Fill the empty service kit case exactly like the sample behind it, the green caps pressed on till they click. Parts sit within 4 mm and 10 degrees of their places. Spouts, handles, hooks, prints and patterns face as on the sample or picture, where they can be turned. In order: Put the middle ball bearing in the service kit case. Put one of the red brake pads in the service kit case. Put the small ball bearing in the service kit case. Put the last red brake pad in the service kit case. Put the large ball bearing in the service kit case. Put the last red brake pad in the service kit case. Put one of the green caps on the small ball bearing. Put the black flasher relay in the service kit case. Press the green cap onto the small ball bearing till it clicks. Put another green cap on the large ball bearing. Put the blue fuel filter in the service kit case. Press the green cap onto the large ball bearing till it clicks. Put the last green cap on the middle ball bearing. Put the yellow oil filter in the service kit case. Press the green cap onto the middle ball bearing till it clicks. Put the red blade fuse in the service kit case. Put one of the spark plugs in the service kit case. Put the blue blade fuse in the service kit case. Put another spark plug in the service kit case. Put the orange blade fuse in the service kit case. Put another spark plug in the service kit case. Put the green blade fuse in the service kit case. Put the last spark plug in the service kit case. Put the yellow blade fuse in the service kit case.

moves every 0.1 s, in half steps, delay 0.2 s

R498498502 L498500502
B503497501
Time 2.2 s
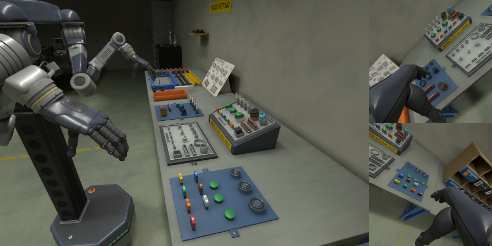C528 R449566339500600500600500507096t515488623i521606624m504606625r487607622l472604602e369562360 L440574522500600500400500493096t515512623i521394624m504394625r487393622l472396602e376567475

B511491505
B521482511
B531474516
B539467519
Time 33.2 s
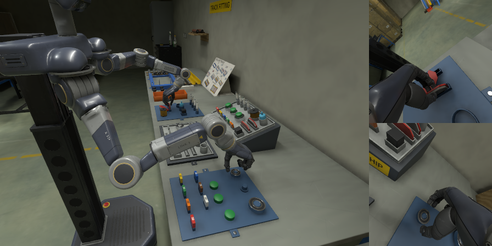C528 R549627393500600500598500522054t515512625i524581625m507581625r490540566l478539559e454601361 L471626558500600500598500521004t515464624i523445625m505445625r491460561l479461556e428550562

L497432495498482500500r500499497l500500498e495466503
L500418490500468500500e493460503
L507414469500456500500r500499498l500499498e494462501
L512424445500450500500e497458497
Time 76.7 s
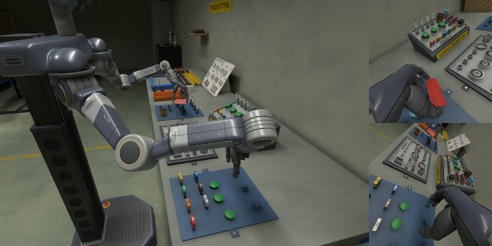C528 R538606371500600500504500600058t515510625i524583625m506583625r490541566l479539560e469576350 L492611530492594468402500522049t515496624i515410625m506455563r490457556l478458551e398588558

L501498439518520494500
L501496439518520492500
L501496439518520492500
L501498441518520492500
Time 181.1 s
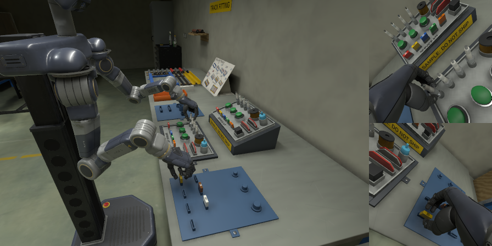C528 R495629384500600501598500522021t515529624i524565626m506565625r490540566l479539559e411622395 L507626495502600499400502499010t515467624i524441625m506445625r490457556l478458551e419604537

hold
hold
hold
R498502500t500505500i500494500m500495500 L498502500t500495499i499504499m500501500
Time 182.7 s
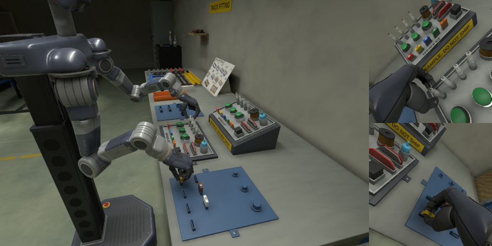C528 R495629384500600500598500522004t515537624i524555626m507556625r490540563l478539556e411622394 L507618495502600499400502499027t515474624i524432626m506433625r490460562l478460557e423600539

R492456527r500500497l501501498e514498446 L487436513500496500500r500500502e521474517
R488462557l500500498e510498465 L476444527500494500500r500500502
R483472584r500501497l500500498e508498490 L467456540500494502500r500500502
R479480604500500500500 L461468549500494502500
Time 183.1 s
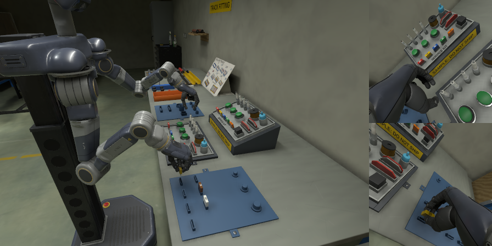C528 R494621388500600500598500521004t514537624i524555626m506556625r490540560l479541554e413621387 L505606497503600499400503497027t515474624i524432626m506432625r490460564l479461559e427595541

R478488608t503517494r500501498l500501498 L456478552500492500500
R478492608 L455486554500492500500
R478494608 L456492552500492502500
R481498606r500501499 L456496552502492502500
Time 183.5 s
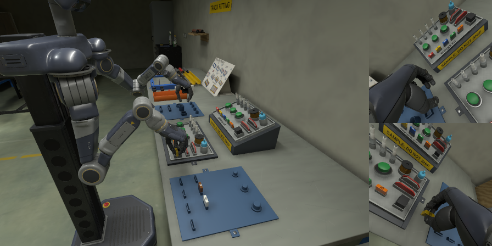C528 R489617413500600500598500521004t515537624i524555626m506556625r490541557l478541552e416621385 L496599509502600499400502491027t515474624i524432626m506432625r490460566l479461559e419595546

R481500606 L456498552502492502500e452508512
R478500608 L455500554500492502500e448508511
R478500610r499501499 L455502554500492502500
R478498610 L455502554502494500500
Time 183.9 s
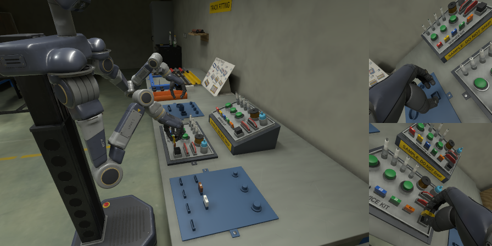C528 R486617434500600499598500521004t515537624i524555626m506556625r490542556l478541551e429619379 L487599520501600499401501486027t515474624i524432626m506432625r490460566l479461559e411597548

R478498610e589466561 L456504552502494500500
R478500608e574466572 L460506544500494502500
R477502604e555470578 L465508537500494502500
R479516586e527480561 L473510529
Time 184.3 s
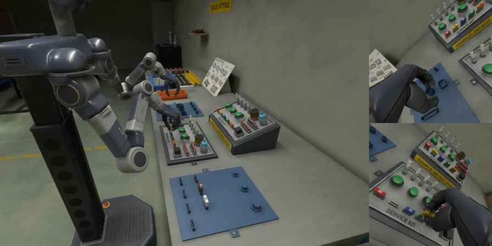C528 R482617458500600499598500521004t515537624i524555626m506556625r490542556l478541551e450613387 L478600531501600500402501481027t515474624i524432626m506432625r490460566l479461559e399601548

R486530562 L481514520
R493534533 L490514510
R496528509 L496510501502498500500
R496516499 L498504498
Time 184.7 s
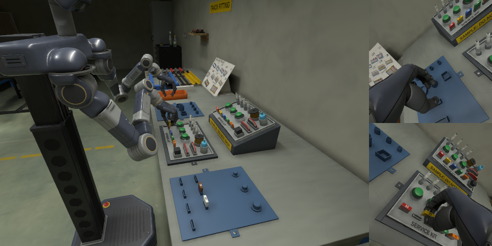C528 R478621475500600499598500521004t515537624i524555626m506556625r490542556l478541551e458608401 L473603538500600499402500479027t515474624i524432626m506432625r490460566l479461559e392604545

L499500496500500500500
L498500498
hold
hold
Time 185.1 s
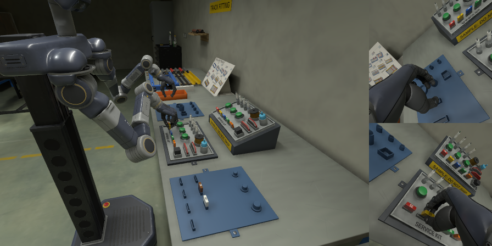C528 R478624476500600500598500521004t515537624i524555626m506556625r490542556l478541551e456609400 L473604538500600500402500478027t515474624i524432626m506432625r490460566l479461559e391605544

hold
R499500496 L499498496
R501500494 L499498494
hold
R498498498
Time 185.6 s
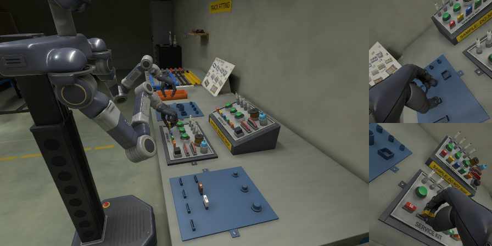C528 R478624476500600500598500521004t515537624i524555626m506556625r490542556l478541551e456610400 L473604538500600500402500478027t515474624i524432626m506432625r490460566l479461559e391605544

hold
hold
R498504500500504498500
R498508502501506494500
R496516501
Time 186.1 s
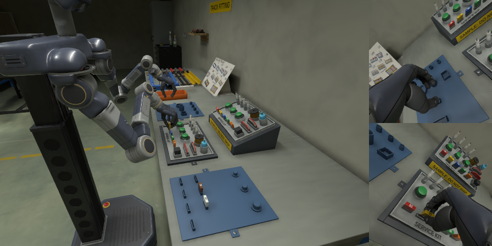C528 R478624475500600500598500521004t515537624i524555626m506556625r490542556l478541551e456610400 L473604537500600500402500478027t515474624i524432626m506432625r490460566l479461559e391605544

R496520499
R498516498t504517494i497489495r500501500
R498510498500500500500
hold
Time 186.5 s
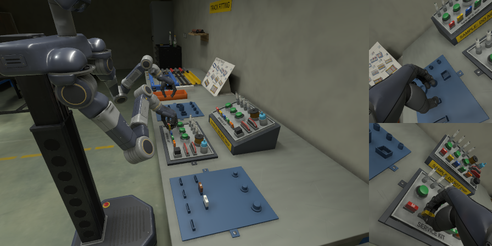C528 R478628476502600500598498519004t515537624i524555626m506556625r490542556l478541551e454611399 L473604537500600500402500478027t515474624i524432626m506432625r490460566l479461559e391605544

hold
hold
R498502498t502509497i499494498m500496498
Rt500501500i500499500m500499500
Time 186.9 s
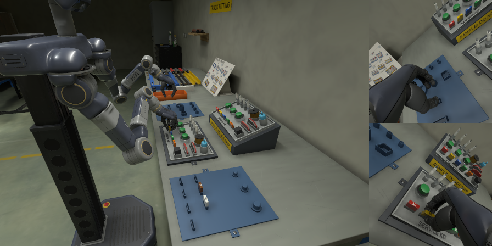C528 R478629476502600500598498519004t515537624i524555626m506556625r490543556l478541551e453611399 L473604537500600500402500478027t515474624i524432626m506432625r490460566l479461559e391605544

Rt500499500i500502500m500502500
Rt500498500i500503500m500503500
Rt500497500i500504500m500504500
R498496498t500495500i500506500m500505500r500499502l500499501
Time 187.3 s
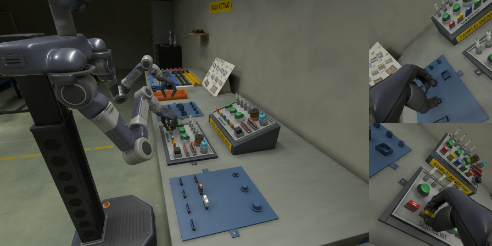C528 R478629476502600500598498519008t515535625i524557626m506558625r490543556l478541551e453611399 L473604537500600500402500478027t515474624i524432626m506432625r490460566l479461559e391605544

R498480498t500497500r500500504l500499504
R498460498i500503499r500498506l500499503
R499436494r500499503l501499505
R501420488r500498504l501499504e540468525
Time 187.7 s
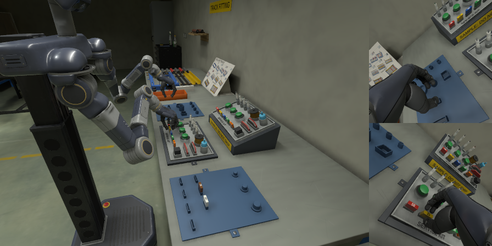C528 R478625476502600500598498519017t515531624i524563626m506563625r490542560l478540554e455610401 L473604537500600500402500478027t515474624i524432626m506432625r490460566l479461559e391605544

R501438486r500498503l501499504
R501466486r500499503l500500502
R501480486r500500502l500500501
R501480486l500500501
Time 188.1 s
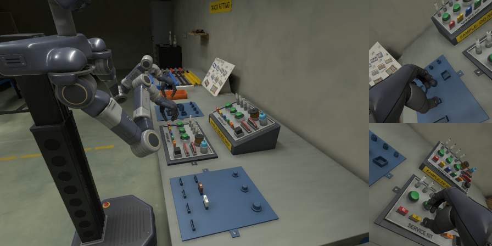C528 R478613474502600500598498519017t515531624i524563625m506563625r490540564l479539559e461606404 L473604537500600500402500478027t515474624i524432626m506432625r490460566l479461559e391605543

R498472498504498499500e533472497
R497468505506494499500r500500501e591414479
R501482486498500502500e620370457
R505492468e578400462 L498498498
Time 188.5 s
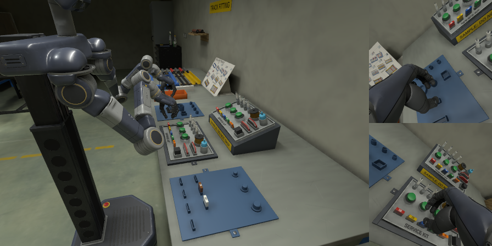C528 R478608473503600503598497520017t515531624i524563625m506563625r490540566l478539560e464603404 L473604537500600500402500478027t515474624i524432626m506432625r490460566l479461559e391605543

R502486472e527458479
R502470462e519468469
R509454432e528444437
R514456409e525428403
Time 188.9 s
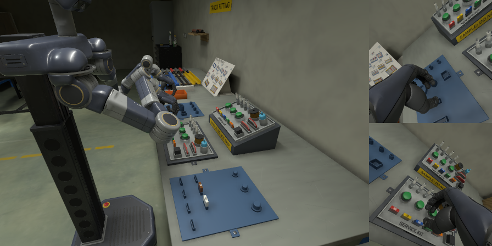C528 R479603467502600501598498519017t515531624i524563625m506563625r490540566l478539560e481582395 L473604537500600500402500478027t515474624i524432626m506432625r490460566l479461559e391605544

R516470399500498502500e510424381
R515482395e489428366
R515490395e467426360
R515498397498498502500e443448358
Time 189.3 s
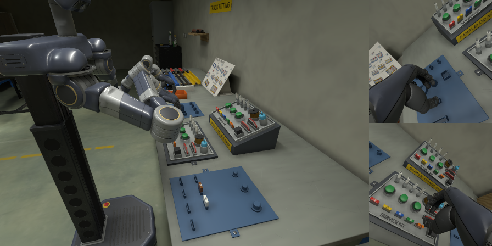C528 R483597446502600501598498520017t515531624i524563625m506563625r490540566l478539560e484566370 L473604537500600500402500478027t515474624i524432626m506432625r490460566l479461559e391605544

R515502395e415484365
R515502395500500502500e393508374
R515504397e377524391
R514508407e377534418
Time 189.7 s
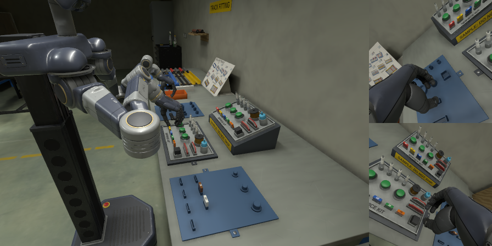C528 R486597426501600500598499521017t515531624i524563625m506563625r490540566l478539560e473560347 L473604537500600500402500478027t515474624i524432626m506432625r490460566l479461559e391605543

R511512423500500500500
R507516448
R504518472
R502514490
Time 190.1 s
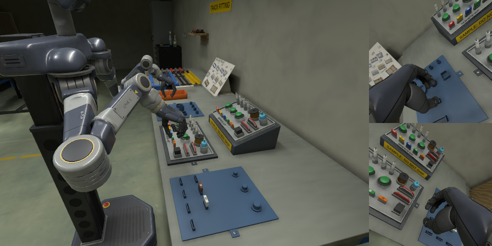C528 R489599407500600500598500521017t515531624i524563625m506563625r490540566l478539560e447566328 L473604537500600500402500478027t515474624i524432626m506432625r490460566l479461559e391605543

hold
R498500500
hold
hold
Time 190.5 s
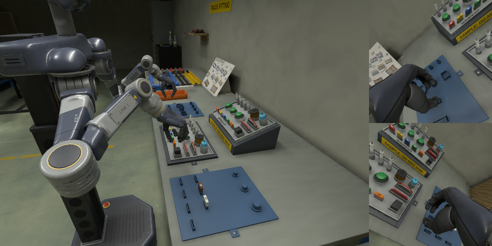C528 R490601406500600500598500521017t515531624i524563625m506563625r490540566l478539560e441568326 L473604537500600500402500478027t515474624i524432626m506432625r490460566l479461559e391605543

hold
hold
hold
hold
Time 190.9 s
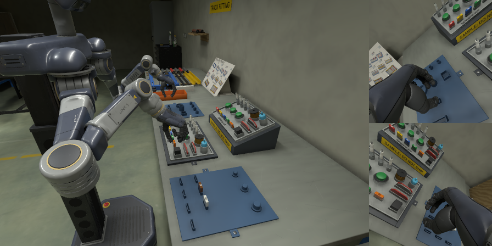C528 R490601405500600500598500521017t515531624i524563625m506563625r490540566l478539560e441568326 L473604537500600500402500478027t515474624i524432626m506432625r490460566l479461559e391605543

hold
hold
hold
hold
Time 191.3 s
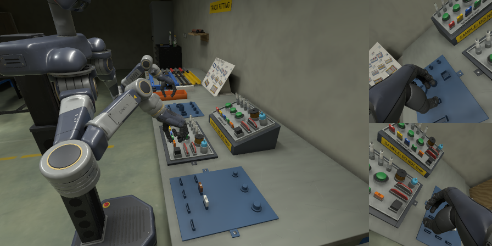C528 R490601405500600500598500521017t515531624i524563625m506563625r490540566l478539560e441568326 L473604537500600500402500478027t515474624i524432626m506432625r490460566l479461559e391605543

done
